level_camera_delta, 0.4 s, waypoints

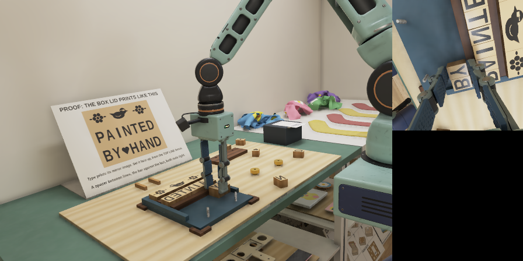R 24 321 788, -1 100 0, -70 -1 71, 37. Base. Camera 379, -2 22 97, 100 8 0

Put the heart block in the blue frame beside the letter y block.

R505480505 B500500500
